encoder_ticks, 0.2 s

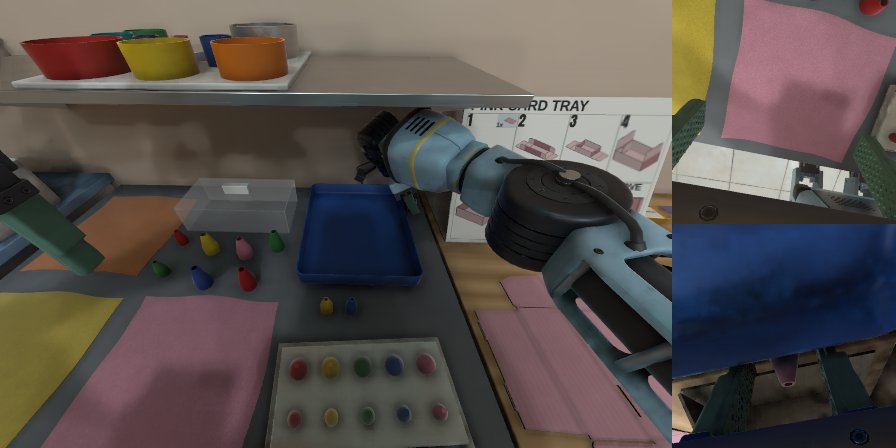R joints 123 0 -102 36 -105 102 -57, 679 -183 24, 1 -53 -85, 100 1 1, 44. L joints 16 121 51 127 -47 95 -123, 327 283 237, 0 0 -100, 0 -100 0, 110. Torso joints 347. Base. Head 2 44. Camera 216 2 391, 72 2 -70, 3 -100 0
3451,2049,884,2452,848,3207,1396,44,2233,3423,2627,3492,1517,3128,648,110,347,0,0,2048,2067,2550

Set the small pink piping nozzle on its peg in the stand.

3448,2058,895,2453,857,3200,1390,44,2233,3423,2627,3492,1517,3128,648,110,347,0,0,2048,2066,2550
